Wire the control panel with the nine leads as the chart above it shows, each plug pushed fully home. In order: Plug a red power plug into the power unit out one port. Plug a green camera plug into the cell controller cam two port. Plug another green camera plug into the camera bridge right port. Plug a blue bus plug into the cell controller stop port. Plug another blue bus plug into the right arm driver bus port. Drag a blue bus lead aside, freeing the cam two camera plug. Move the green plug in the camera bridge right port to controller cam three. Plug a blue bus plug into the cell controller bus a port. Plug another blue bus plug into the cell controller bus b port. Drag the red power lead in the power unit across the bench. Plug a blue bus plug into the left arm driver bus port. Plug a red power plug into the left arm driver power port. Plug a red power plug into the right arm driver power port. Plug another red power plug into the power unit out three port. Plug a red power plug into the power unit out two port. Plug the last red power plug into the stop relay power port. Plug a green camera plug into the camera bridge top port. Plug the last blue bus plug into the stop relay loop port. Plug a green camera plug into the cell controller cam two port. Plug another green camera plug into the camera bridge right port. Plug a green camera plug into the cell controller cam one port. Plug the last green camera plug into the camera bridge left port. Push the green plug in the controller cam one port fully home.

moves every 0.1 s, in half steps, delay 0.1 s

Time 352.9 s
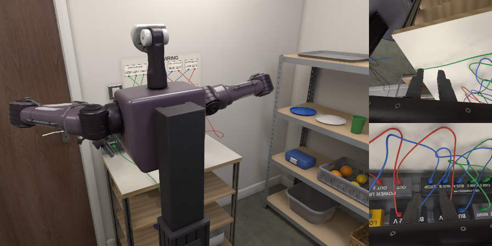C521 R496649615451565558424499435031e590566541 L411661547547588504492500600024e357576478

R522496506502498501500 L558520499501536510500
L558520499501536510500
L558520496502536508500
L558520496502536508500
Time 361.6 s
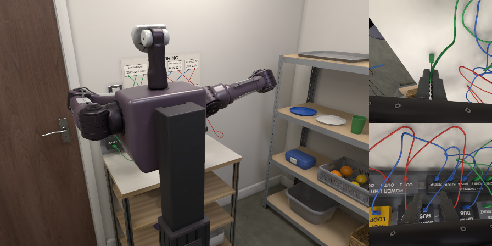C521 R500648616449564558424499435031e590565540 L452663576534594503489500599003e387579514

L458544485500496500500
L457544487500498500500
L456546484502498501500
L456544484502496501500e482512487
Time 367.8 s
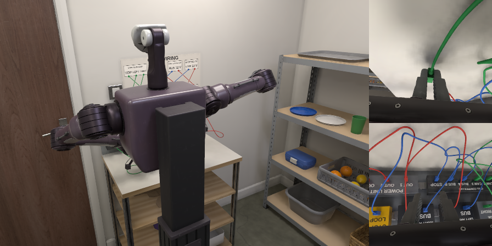C521 R500648617449564558424499435031e590565540 L456690573552576539441500580010e374610493

L485450498492492493500
L483454502487486490500
L481462505485480487500
L480472507482478483500
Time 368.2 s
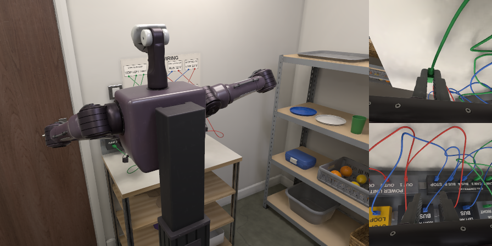C521 R500648617449564558424499435031e590565540 L452680574554575538433511573010e370606491

L478476506481476480500
L477474508482476478500
L477474508482476478500
L476474509484476479500
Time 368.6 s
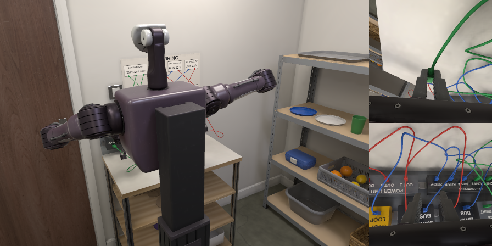C521 R500648617449564558424500435031e590565540 L447675576559572538424532557010e368607487

L479476509485476478500
L479476509486476476500
L477474508488474477500
L477474508489474475500
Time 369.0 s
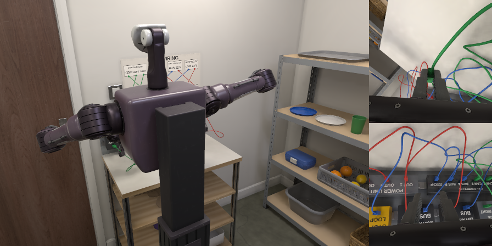C521 R500648617449564558424499435031e590565540 L443670579563565542422550538010e367609483

L477476508492476474500
L477474508492476474500
L477474508492476474500e492506474
L477474508494476474500
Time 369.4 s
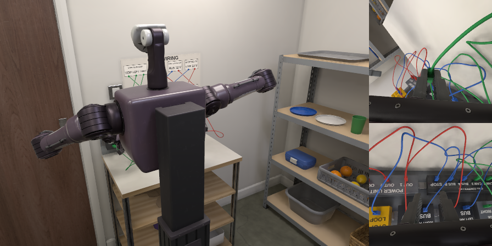C521 R500648617449564558424499435031e590565540 L438665581566556550429567519010e365611477

L477474508494474474500
L477476508496474475500
L479474509497476473500
L477474508500476472500
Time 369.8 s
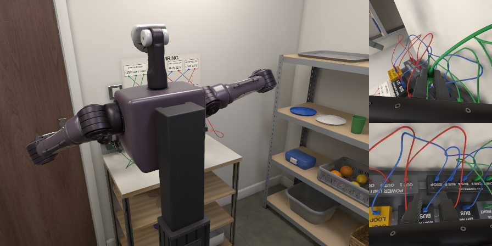C521 R500648616449564558424499435031e590565540 L433659583566545561441581504010e364615469

L477474508501474473500
L477474508501474473500
L477474508502474471500
L477476508504476472500
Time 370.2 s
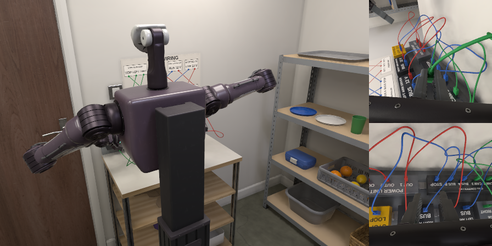C521 R500648617449564558424500435031e590565540 L428654585561531573460591495010e365619462

L476476509506476473500
L476474509506474473500
L477474508506474473500
L477474508508474474500e515520481
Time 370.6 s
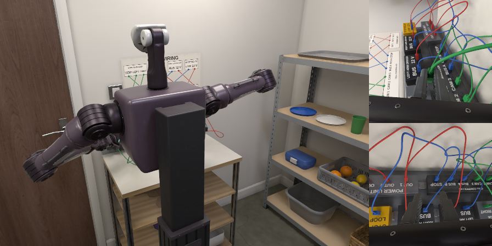C521 R500648617449564558424499435031e590565540 L423649588550516585480598493010e368624456

L478476510509476475500
L477478512510478478500
L475486520510482483500
L473492531507486488500
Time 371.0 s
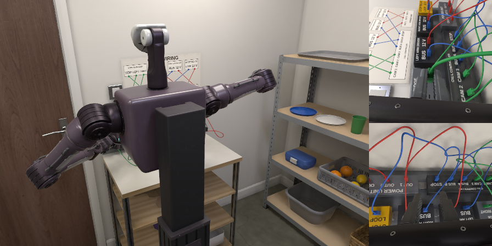C521 R500648616449564558424500435031e590565540 L417644592537503593497600498010e373629454

L474502538504492493500
L475506541502496497500
L478506536
L483504525
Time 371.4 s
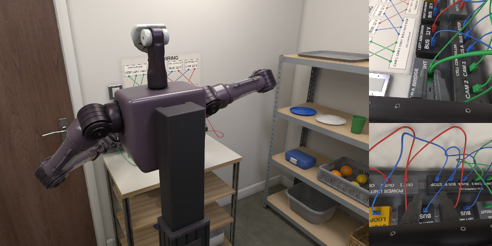C521 R500648617450564558424499435031e590565540 L412645601534500594501600500010e376631461

L491502511
hold
hold
hold
L493500508
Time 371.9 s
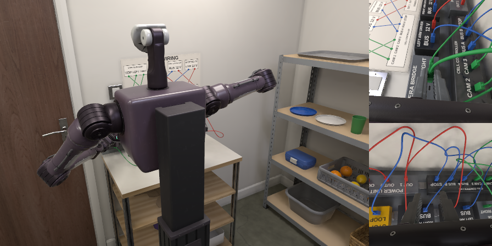C521 R500648616449564558424500435031e590565540 L411646602534500594500600500010e376631462

L486502520
L481500529e500492532
L481500533
L479500534
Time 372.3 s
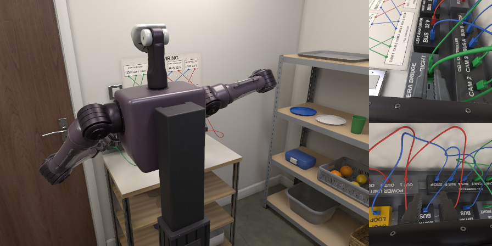C521 R500648617450564558424499435031e590565540 L408646608534500594500600500010e376630468

L479500532
L479500529
L483500525
L488498516
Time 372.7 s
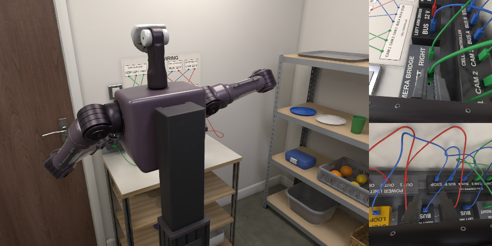C521 R500648617449564558424499435031e590565540 L403647615534500594500600500010e378629475

L492498509
L493498508
L492498509
L490498513
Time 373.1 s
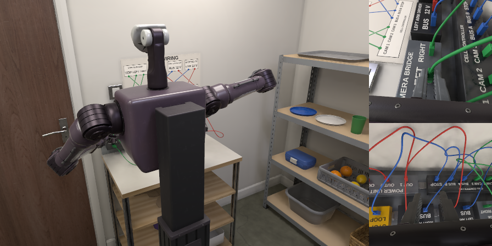C521 R500648616449564558424500435031e590565540 L402647618534500594500600500010e379629477

L488498516
L487498518
L486498520
L489498515
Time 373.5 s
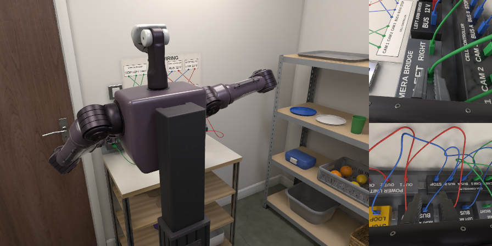C521 R500648616449564558424500435031e590565540 L401647619535500594500600500010e379628480

hold
hold
hold
L487498518
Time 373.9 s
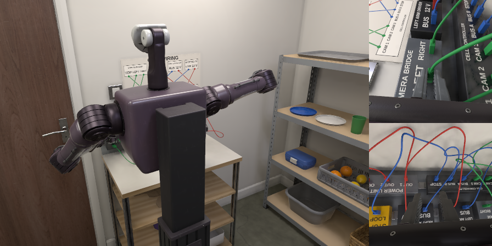C521 R500648616449564558424500435031e590565540 L401647619535500594501600500010e380628480

L486498520
L485498522
hold
hold
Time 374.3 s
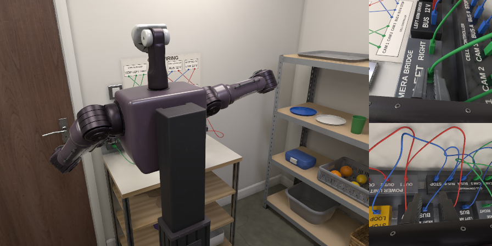C521 R500648616449564558424500435031e590565540 L401647619536500593501600500010e380628480

L489498515
L493498508
L497498501
L500498496
L501498494
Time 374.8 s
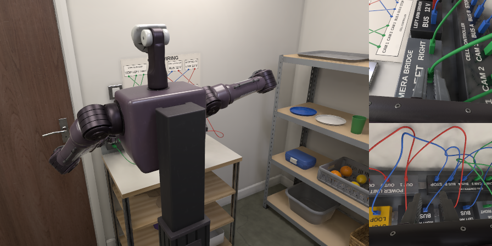C521 R500648617450564558424499435031e590565540 L401647619534500594500600500010e379629479

hold
hold
hold
L501498494500500500514
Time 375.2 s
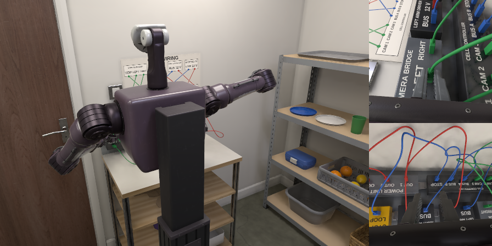C521 R500648617450564558424500435031e590565540 L401647619533500594500600500010e379629478

hold
hold
hold
hold
L499500497
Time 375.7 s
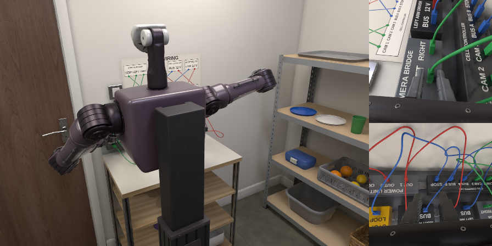C521 R500648616449564558424500435031e590564540 L402647619533500594500600500024e379629478

L498500496
L496500482e490496490
L497498461
L504498445
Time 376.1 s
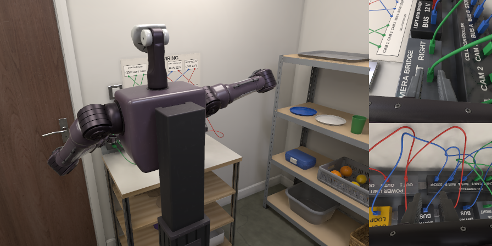C521 R500648617449564558424499435031e590565540 L401647616533500594500600500024e377629474

L511496432
L522498425
L527498424501500503500
L524498426499500506500e481492441
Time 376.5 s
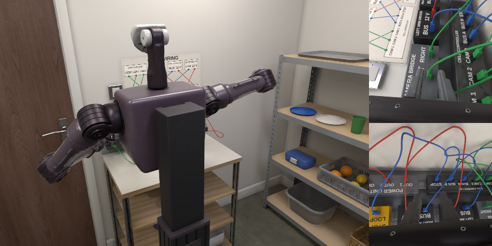C521 R500648616449564558424500435031e590565540 L405647602533501594500600499024e374630459

L510498430495502509500e474480444
L491500435492502514500e470468448
L473500439490502522500
L459500442489502528500
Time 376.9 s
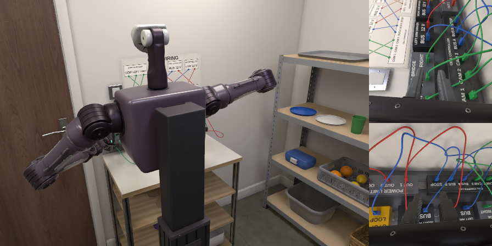C521 R500648617449564558424499435031e590565540 L405647587533508594491599495024e367623447

L450500446487502532500
L447500447485502531500
L446498446486502533500
L445498448487502534500
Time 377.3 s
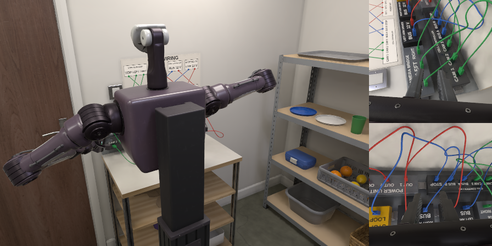C521 R500648617449564558424500435031e590565540 L395647575530526592468593484024e361610437

L446498449486502533500
L447500447487502532500
L446500446488502533500
L446500446487502534500
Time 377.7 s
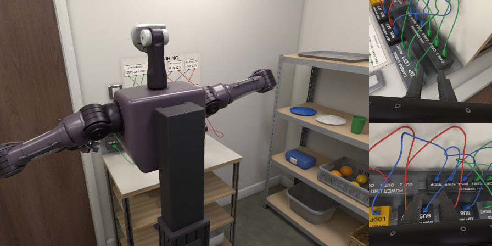C521 R500648616449564558424500435031e590565540 L383647564523542588445580476024e358598428

L447500447487504534500
L447500447489504535500
L447500447490502534500
L447500447490502534500
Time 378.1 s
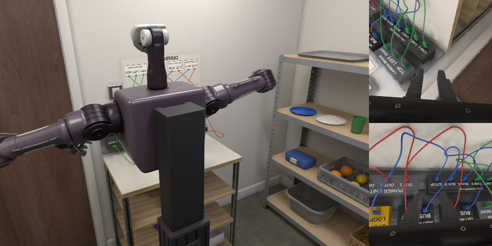C521 R500648616449564558424500435031e590565540 L371648552512555583426561471024e358586421

L447500447490504534500
L447500447492504535500
L447500447492502535500
L447500447491502536500
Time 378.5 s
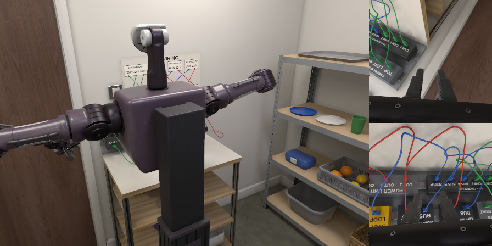C521 R500648616449564558424500435031e590565540 L359648541499562579412537469024e361575415

L447500447491504536500
L450498451493504533500
L453498453495504529500e516468479
L463500460495504525500
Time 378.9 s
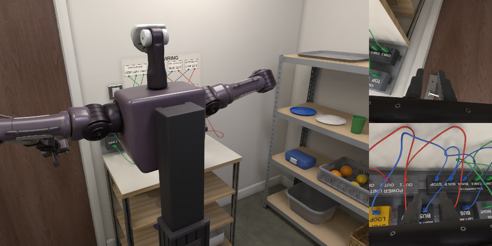C521 R500648616449564558424500435031e590565540 L348648529484565575405511470024e364566410

L473500471496502519500
L487500483497500510500
hold
hold
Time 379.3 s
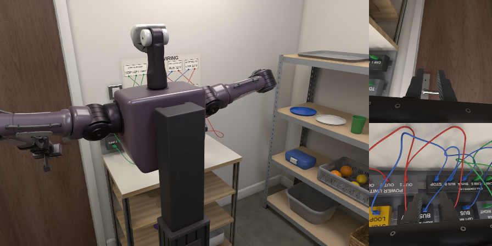C521 R500648616450564558424500435031e590565540 L343648524478565573404500471024e366563409

hold
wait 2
L503500499
hold
hold
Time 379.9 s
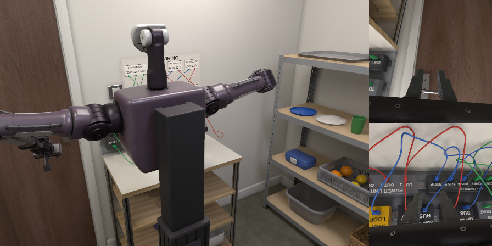C521 R500648616450564558424500435031e590565540 L343648525478565573404500471024e366564409

hold
L516504512500498500507
L533512528498496499500
L545520542496496500500
L554524554496494500500
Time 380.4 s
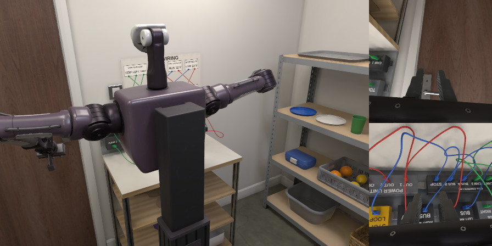C521 R500648616450564558424500435031e590565540 L348650529477565572405500469031e362571412

L562528561494494499500
L567530564495492497500
L568530562495492497500
L568530562494492499500
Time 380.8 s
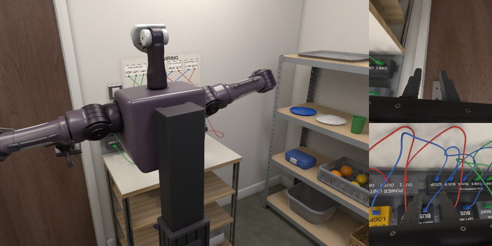C521 R500648616450564558424500435031e590565540 L361657543474569568406500465031e358592425

L569530565494494499500
L569532565495492497500
L569530565497492498500e523574598
L569530565495492497500
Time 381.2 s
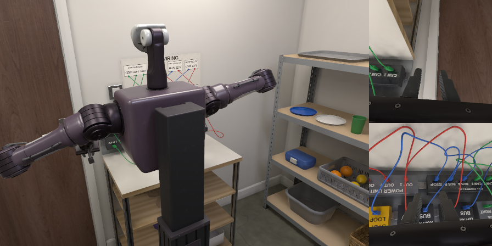C521 R500648616450564558424500435031e590565540 L376664558472572563409500459031e360612445

L567530564494494499500
L566530563495494497500
L558526563497494498500
L549522564497494498500
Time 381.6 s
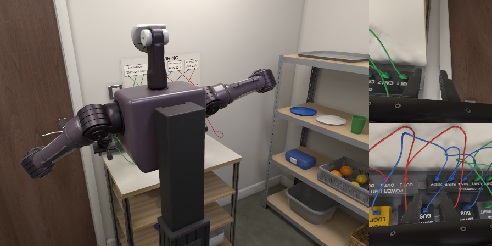C521 R500648617450564558424500435031e590565540 L390671573470575559411500455031e369624465

L533516567
L517512567498498499500e531498571
L502504565
L493500561
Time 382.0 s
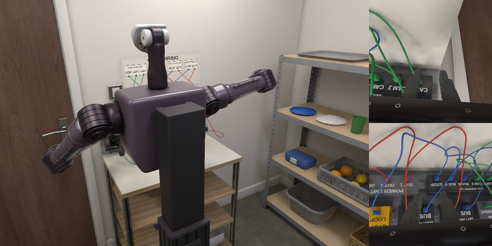C521 R500648617450564558424500435031e590565540 L397674589469577556412499452031e377625480

L490496554
L489494547
L491494536
L492496526
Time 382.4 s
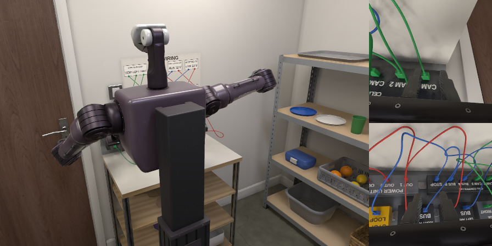C521 R500648617450564558424500435031e590564540 L394674601469577556412499452031e380623488

L498498512
hold
hold
hold
hold
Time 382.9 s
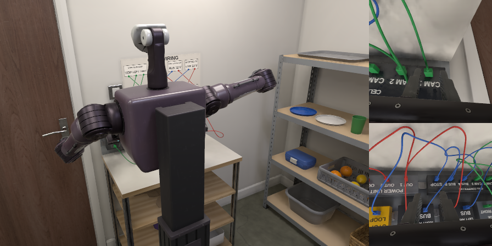C521 R500648617449564558424500435031e590564540 L394674603469576557412500452031e381622490

L499498497
L498498496
hold
L498498496
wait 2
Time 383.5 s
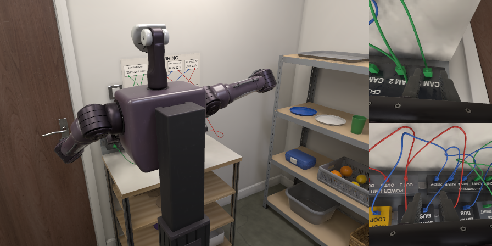C521 R500648617449564558424500435031e590564540 L394674603469576557412500452031e381622489

hold
L494502506
L489508515
L487514523501498498500
L487516527
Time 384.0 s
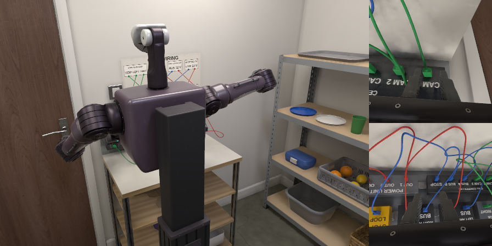C521 R500648617449564558424500435031e590564540 L392676607469576556412500452031e382621492

L485514526
L487510523
L489508515e509486524
L492506509e508488518
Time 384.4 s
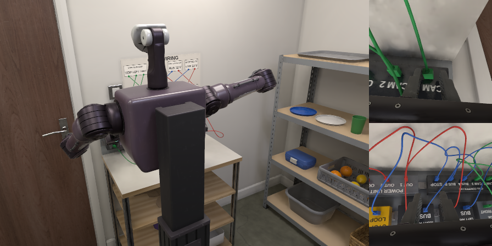C521 R500648617449564558424499435031e590564540 L389679612469577556413500452031e384619496

hold
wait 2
L499498497500500500469
hold
hold
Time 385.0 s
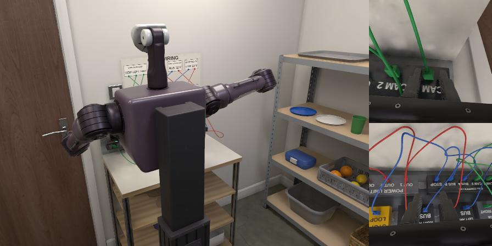C521 R500648617449564558424500435031e590564540 L388679613469576556413500451031e385619497

hold
hold
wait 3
L497498501
L496498502
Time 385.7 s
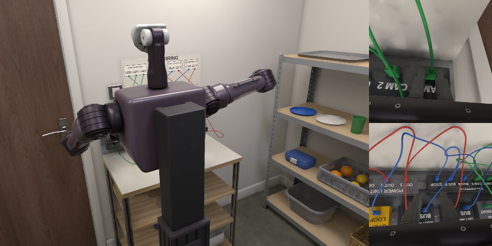C521 R500648617449564558424499435031e590564540 L388679613469576556413500452017e385619497

L493500508
L493500512500500500500
L490500513
L490500513
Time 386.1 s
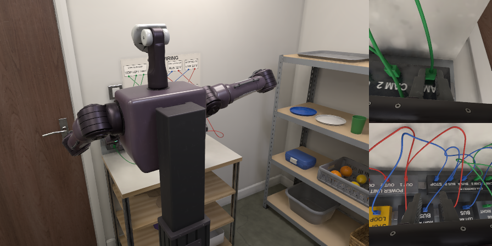C521 R500648616449564558424500435031e590565540 L388679613469577556412500452017e386618499

hold
L490500513
hold
hold
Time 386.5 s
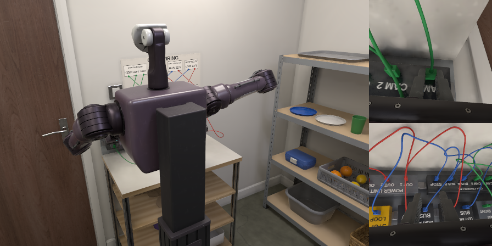C521 R500648616449564558424500435031e590565540 L388679613469577555412500452017e386618499

L496500502
L501500494
L502498492
L501498494500502500500
hold
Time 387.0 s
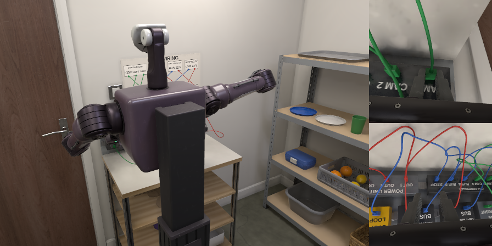C521 R500649617450564558424499435031e590565540 L388680613469577556412500452017e385619497

hold
L501498494500500500514
hold
hold
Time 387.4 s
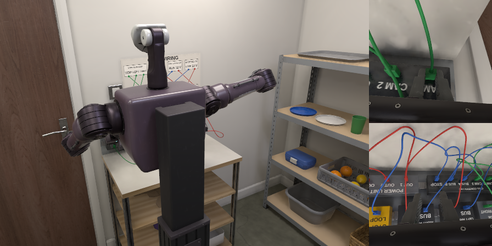C521 R500648617450564558424499435031e590564540 L388680613469576557412500452017e385619497

hold
hold
L500498496
L500498496
